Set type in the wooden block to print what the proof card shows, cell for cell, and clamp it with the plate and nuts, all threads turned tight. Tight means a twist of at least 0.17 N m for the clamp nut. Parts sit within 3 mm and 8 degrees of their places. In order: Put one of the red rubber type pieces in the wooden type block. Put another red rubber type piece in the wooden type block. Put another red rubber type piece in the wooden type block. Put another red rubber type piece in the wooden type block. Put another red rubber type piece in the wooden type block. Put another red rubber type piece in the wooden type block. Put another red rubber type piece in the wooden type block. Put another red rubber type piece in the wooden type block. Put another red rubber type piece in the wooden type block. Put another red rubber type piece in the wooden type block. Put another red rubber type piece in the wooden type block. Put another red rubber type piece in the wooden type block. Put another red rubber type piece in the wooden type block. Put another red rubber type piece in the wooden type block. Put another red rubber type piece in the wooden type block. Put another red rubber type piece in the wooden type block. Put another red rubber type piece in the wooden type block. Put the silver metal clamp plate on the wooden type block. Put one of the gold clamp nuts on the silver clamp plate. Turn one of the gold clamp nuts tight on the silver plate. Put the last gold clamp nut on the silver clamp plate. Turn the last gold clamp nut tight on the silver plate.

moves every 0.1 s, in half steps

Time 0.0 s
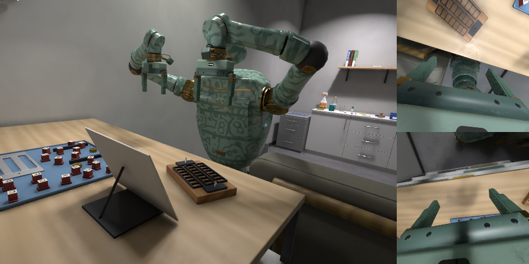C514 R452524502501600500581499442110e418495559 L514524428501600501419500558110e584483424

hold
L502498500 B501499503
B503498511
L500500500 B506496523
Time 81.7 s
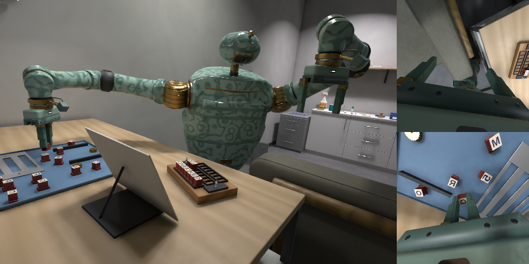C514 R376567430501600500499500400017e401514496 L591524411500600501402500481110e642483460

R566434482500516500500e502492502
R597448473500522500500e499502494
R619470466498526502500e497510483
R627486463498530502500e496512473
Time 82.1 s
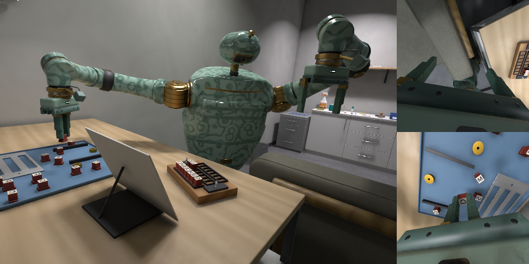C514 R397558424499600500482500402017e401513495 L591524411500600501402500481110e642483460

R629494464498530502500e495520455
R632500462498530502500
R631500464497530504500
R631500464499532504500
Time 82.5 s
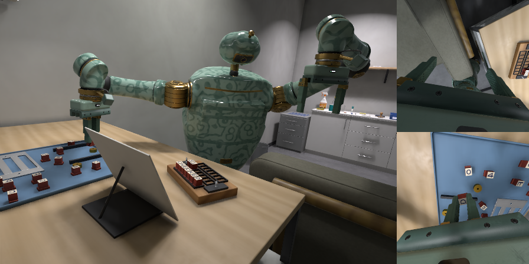C514 R424557416496600499461498408017e400517484 L591524411500600501402500481110e642483460

R633500464500532502500
R631500464500530502500
R631500464500530502500
R631500466500530502500
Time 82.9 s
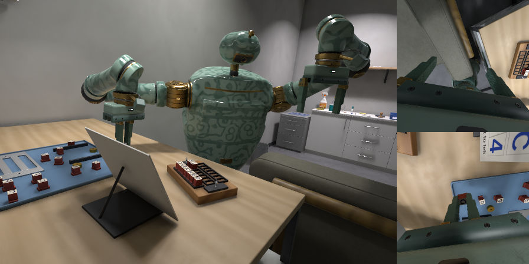C514 R451557408493600501441497419017e405522460 L591524411500600501402500481110e642483460

R633500466499530504500e565514373
R631498466499530504500e576494380
R629496466499530504500e584480392
R631498466500530502500e595472402
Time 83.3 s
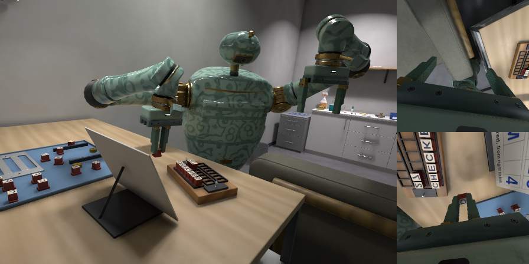C514 R478557401490599504425495434017e420522434 L591524411500600501402500481110e642483460

R629500468500530502500e601472413
R624506469500528502500e603484425
R616512470500524502500e601492439
R589516476500516500500
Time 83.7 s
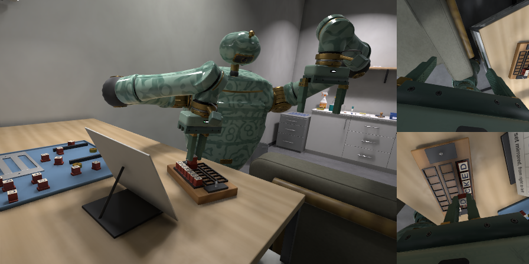C514 R503559394488599506414493449017e442518417 L591524411500600501402500481110e642483460

R559516485500508498500
R530512493
hold
hold
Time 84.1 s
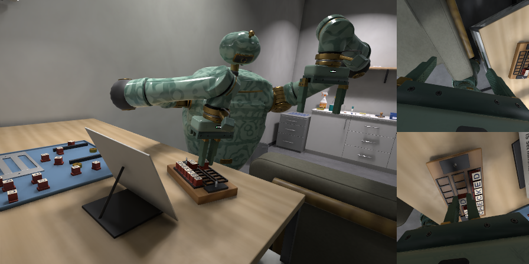C514 R509561392489599507413494451017e449519414 L591524411500600501402500481110e642483460

hold
hold
R500502502
R500506502
R498518502
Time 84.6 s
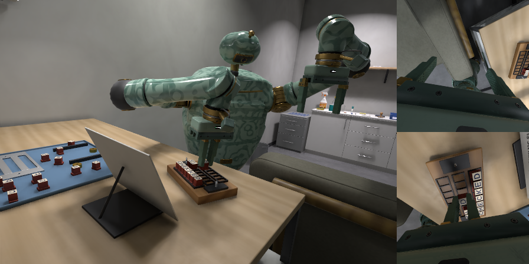C514 R509562392489599507413494451017e449520414 L591524411500600501402500481110e642483460

R498526502
R498522502
R500512502
R502506500
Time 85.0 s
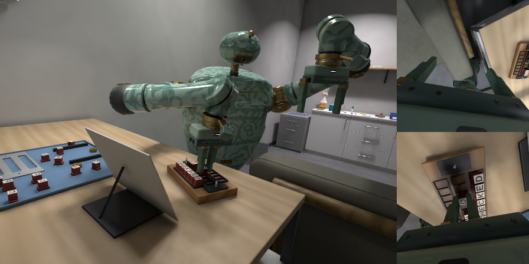C514 R509566393489599507413494451017e449522414 L591524411500600501402500481110e642483460

R504504501498500498500
R502508500494500487500
R498512502490500476500
R498510502491500480500
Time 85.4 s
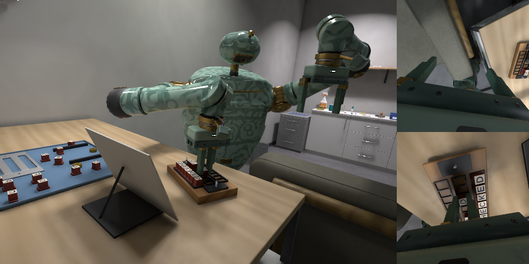C514 R509568393498600503413499451017e445527416 L591524411500600501402500481110e642483460

hold
hold
hold
R502500502500500500510
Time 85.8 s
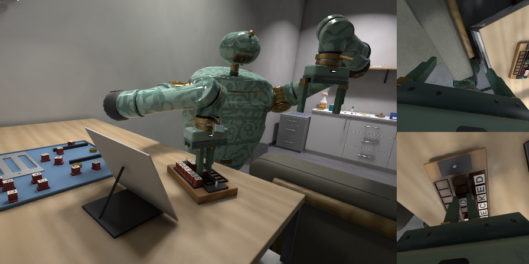C514 R508568393501600501413501451017e443528417 L591524411500600501402500481110e642483460

R502500502500500500508
R500496500
R498478500
R491462503500506500503
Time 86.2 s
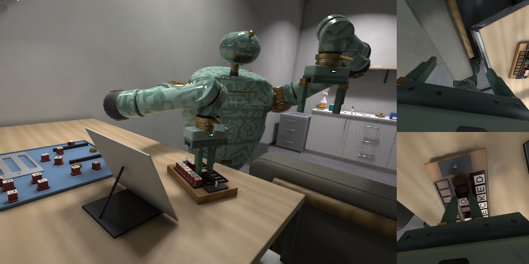C514 R509567393501600501413501451025e443527417 L591524411500600501402500481110e642483460

R458462510500526500500
R418474517500548500500
R387486523500566500500
R377494523500574500500
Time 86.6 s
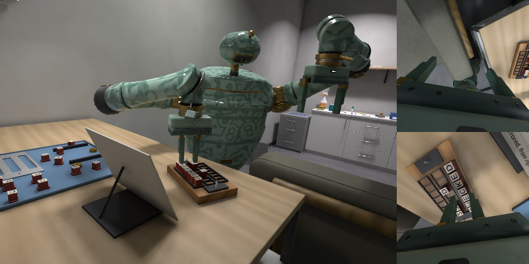C514 R494561396501600500402501480028e431525425 L591524411500600501402500481110e642483460

R375498525500576500500
R375500525500574500500
R372500526502576500500
R372500526502576500500
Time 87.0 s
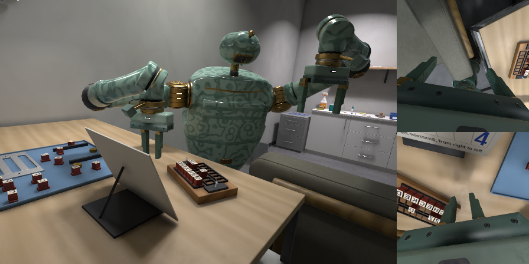C514 R468561401502600500406502534028e413525444 L591524411500600501402500481110e642483460

R372500526502576502500
R373500522500576502500
R373500510500580500500
R373500496498582500500
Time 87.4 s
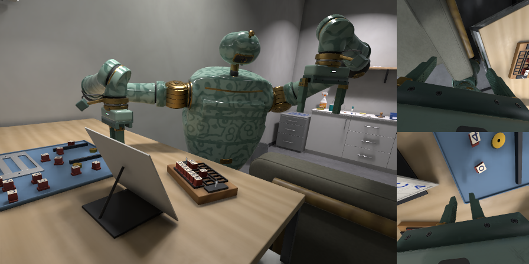C514 R441561405502600499440502580028e403521465 L591524411500600501402500481110e642483460

R376500474496582499500
R382500455494584501500
R386502439492584501500
R390502430489582502500
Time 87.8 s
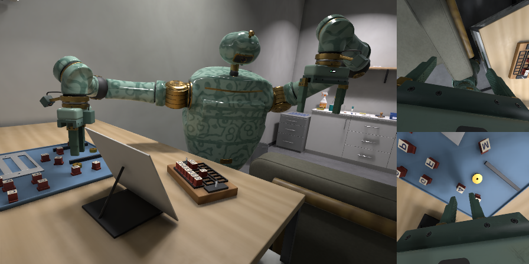C514 R416561397501600494497506600028e402520469 L591524411500600501402500481110e642483460

R392502428489582504500
R394504428489580504500
R400510429491572505500
R407518437493558507500
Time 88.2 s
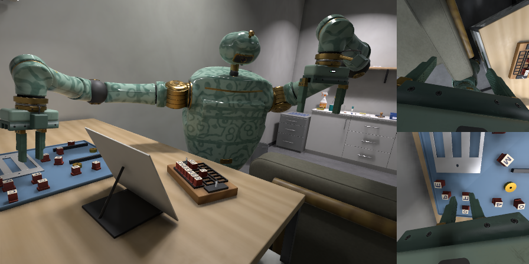C514 R393562383495599489551512585028e406524458 L591524411500600501402500481110e642483460

R431522453497540506500
R456520469497522504500
R480512483
hold
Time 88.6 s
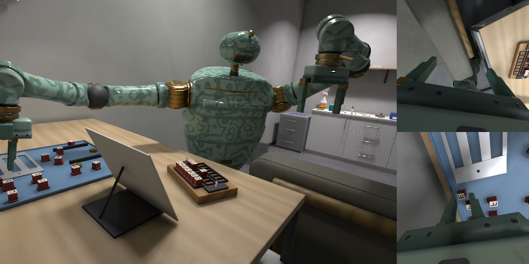C514 R382566375491599489567514573028e410526448 L591524411500600501402500481110e642483460

R500500498500500502500
hold
hold
R500504498500498500500
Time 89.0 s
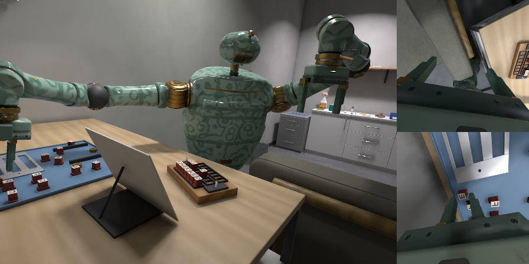C514 R382566375490599489567515573028e410526448 L591524411500600501402500481110e642483460

R497512493
R497524493500498500500e503500494
R497530495
R496520499
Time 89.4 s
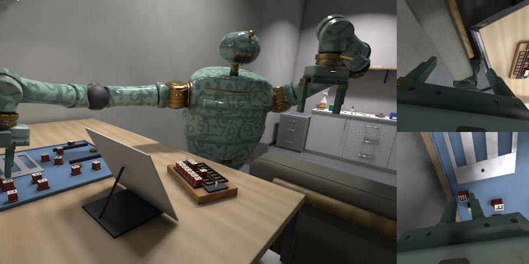C514 R382571374490599489566515574028e411527447 L591524411500600501402500481110e642483460

R500510500
hold
hold
hold
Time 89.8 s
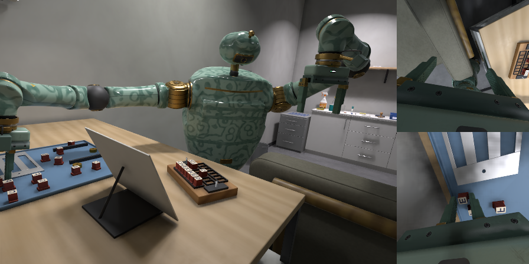C514 R382572374490599489566515574028e411527447 L591524411500600501402500481110e642483460

R500498502500500500485
hold
hold
hold
hold
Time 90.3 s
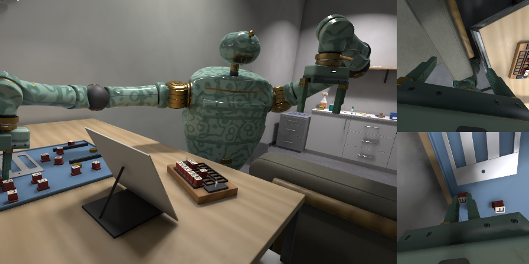C514 R382572374490599489566515574017e411527447 L591524411500600501402500481110e642483460

hold
R498480500
R504456501500496500500
R530438515500480500500
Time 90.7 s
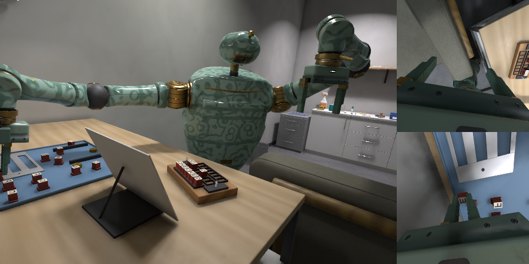C514 R383566374491599488564515576017e411526447 L591524411500600501402500481110e642483460

R559434534500462500500
R587450552500444500500
R608470562500430498500
R617486567502424498500
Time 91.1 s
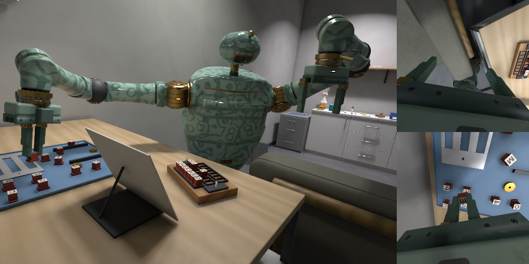C514 R402557384495599485526516595017e405522460 L591524411500600501402500481110e642483460

R621494570503422496500
R620498572503422496500
R623500570503420496500
R626500562503420496500
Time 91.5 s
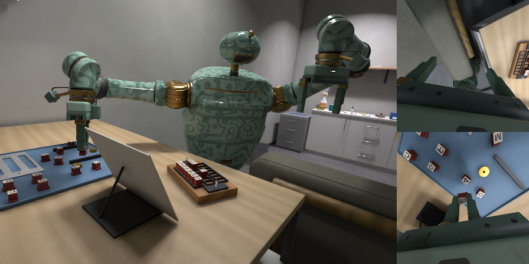C514 R427557398504599486471515595017e402519471 L591524411500600501402500481110e642483460

R629498553503418496500
R632498535507416497500
R637500516508414499500
R637502493510414502500e543526379
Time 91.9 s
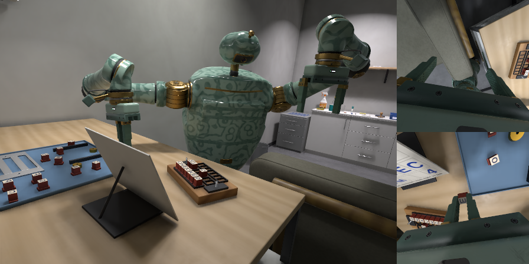C514 R455557404510599494422511562017e404522463 L591524411500600501402500481110e642483460

R633500477512416502500
R630498470509418506500
R628500470509420507500
R626498469507418507500
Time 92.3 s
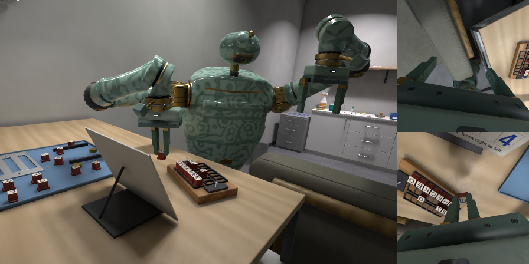C514 R482557397505600508400504507017e420524435 L591524411500600501402500481110e642483460

R625498467505420507500
R621504466503428507500
R612512469501438506500
R585516477499456504500
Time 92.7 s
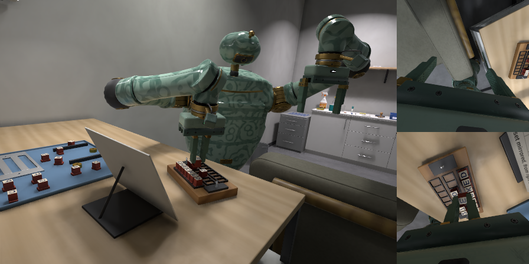C514 R506559390494599511409499458017e444519417 L591524411500600501402500481110e642483460

R557516485498476500500
R528510492498490498500
hold
hold
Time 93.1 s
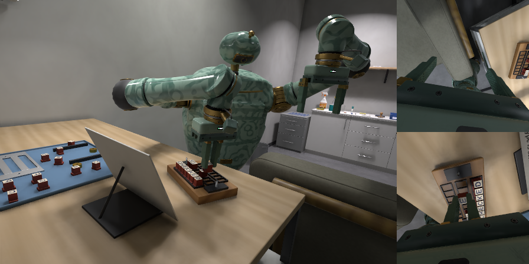C514 R511560388494599509413499452017e451519413 L591524411500600501402500481110e642483460

hold
hold
R500502502
R499508504
R497518504
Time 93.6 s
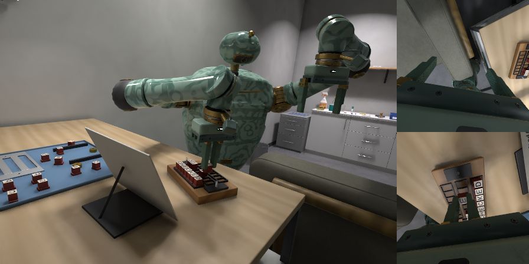C514 R511561389494599509412499452017e451520414 L591524411500600501402500481110e642483460

R498526502
R500522502
R500512502
R502504500
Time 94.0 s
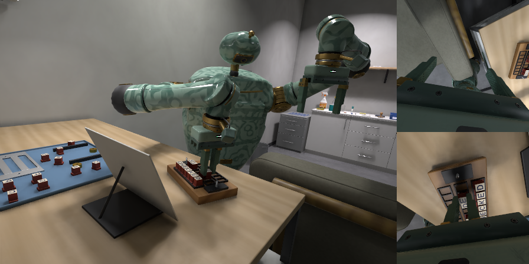C514 R511566389494599509412499452017e450522414 L591524411500600501402500481110e642483460

R504504501498500498500
R502508502494500487500
R498512502490500476500
R498510502491500480500
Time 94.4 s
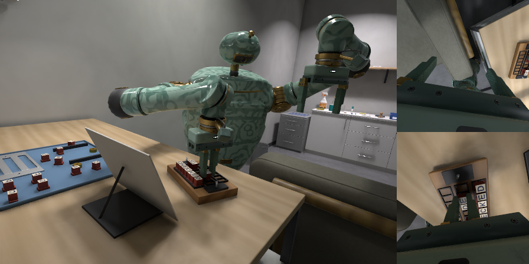C514 R511568389503600505413505452017e446527416 L591524411500600501402500481110e642483460

R500502502
hold
hold
R500502502502500498510
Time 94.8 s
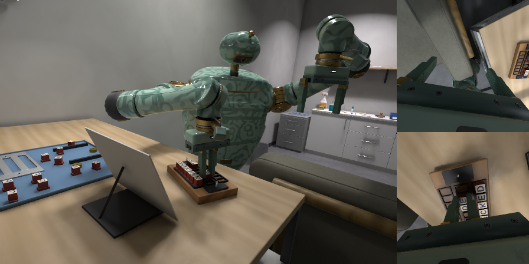C514 R511568389506600503413506452017e444528416 L591524411500600501402500481110e642483460

R500502502502500498508
R500500500
hold
R500494502
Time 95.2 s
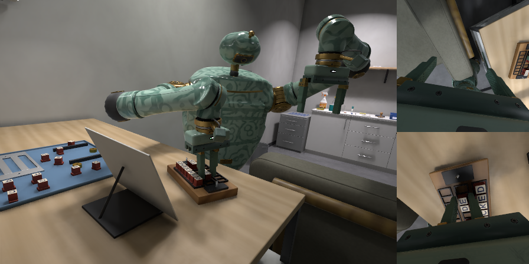C514 R511568389506600504413508452025e444528417 L591524411500600501402500481110e642483460

R500478502
R491462505500504500500
R453462513500512500500
R413474525500520500500
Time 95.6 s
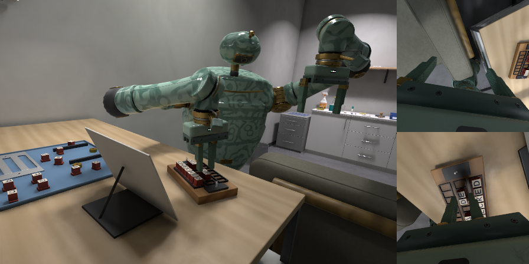C514 R507562390507600504411508455025e441525418 L591524411500600501402500481110e642483460

R387488533500524500500
R379496535500528500500
R375498537500528502500
R373498537500530502500
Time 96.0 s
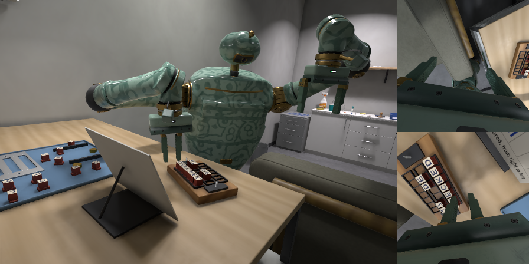C514 R483561397507600502404507473025e421525434 L591524411500600501402500481110e642483460

R373500537502530500500
R372500538502528500500
R372500538502528502500
R373498537502528502500
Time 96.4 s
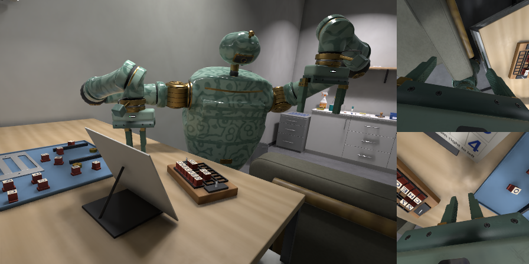C514 R456561405508600500400508494025e406523457 L591524411500600501402500481110e642483460

R373500537502530502500
R373500537500530502500
R374500539500528502500
R373498537500528502500
